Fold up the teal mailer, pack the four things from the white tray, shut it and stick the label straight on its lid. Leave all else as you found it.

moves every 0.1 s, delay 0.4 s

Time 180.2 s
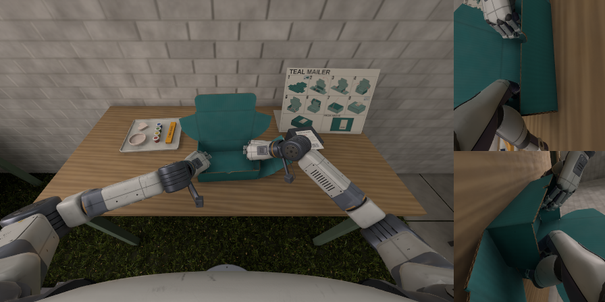C549 R527634358496580560400499495000t509540622i520553625m503552625r487555620l470551610e602609270 L467634339464585539427500432096t515508624i521395624m505393625r488390620l472398604e389597277 E500550

L497502508497509500500t500499500l500495497
L497502508497508499500r500499500
L498502507497507499500l500501500
L499502507497507499500r499500500l500499500
L499502507496507500500m500502500r500501500
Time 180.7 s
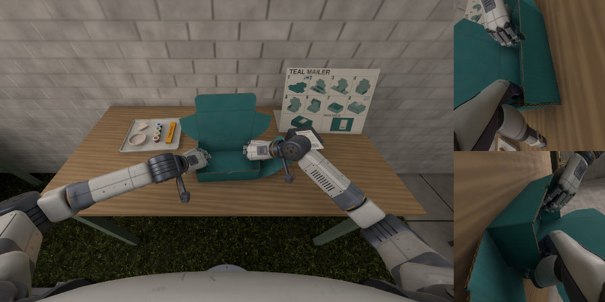C549 R526634358496580560400499495000t509540622i520553625m503552625r487555620l470551610e602609270 L466634342474587542414499449084t515499626i521401626m504399625r488392621l472394601e383590277 E500550

L500502507495507500500
L501502507495507500500l500501501
L501501506496506499500r500499500
L501501506496505499500l500502501
L501501505495504500500l500502501
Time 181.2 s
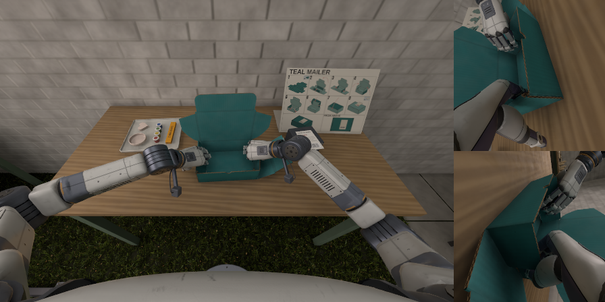C549 R527634358496580560400499495000t509540622i520553625m503552625r487555620l470551610e602609270 L465634344480590540408497461083t515499626i521401626m504400625r487392621l472393600e380586278 E500550

L502502505495504501500r500501500l500501500
R502515503497500499500 L503502505495504500500l500498499
L503502505495505499500
L503501506494505500500r500499500
L503501506495505501500r500503501l500501501
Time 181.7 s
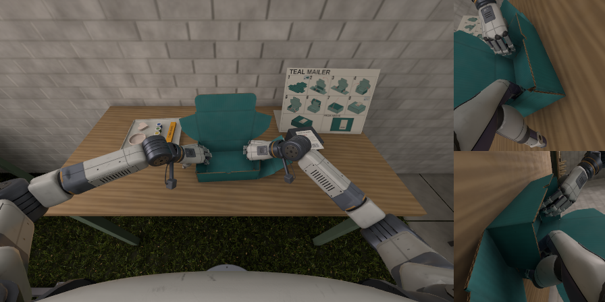C549 R527634358496580560400499495000t509540622i520553625m503552625r487555620l470551610e602609270 L466634346485592535405495470082t515499626i521401626m504401625r488391621l472395602e381582281 E500550

R503514502 L503501505496505500500r500499500l500502501
L502502504496505500500t500499500i500502500r500500501
L502502505495506501500t500497500m500501500r500502501
L503501505495506502500t500496500i500503500m500502500r500502500l500498499
L504501505495505502500t500495500i500503500m500502500r500502500
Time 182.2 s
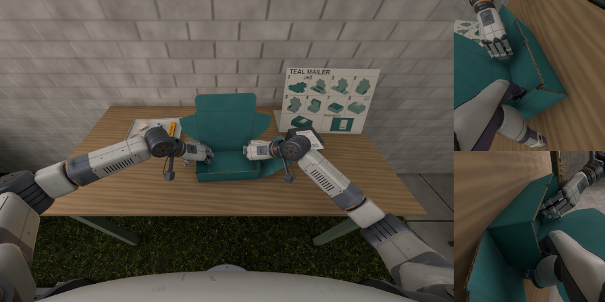C549 R526634358496580560400499495000t510540623i520553625m503552625r487555620l470551610e601609270 L468634347487595529402493479082t515499626i521401626m504401625r488394621l472394601e383581285 E500550

L504502504494504503500t500494500i500504500m500503500r500501500l500499500
L504501505494504503500t500494500i500505501m500503500r500502500l500502501
L503501505496503503500t500493499i500505500m500504500
Lt500493499i500506500m500504500r500502500
Lt500493499i500506500m500504500r500502500l499499499
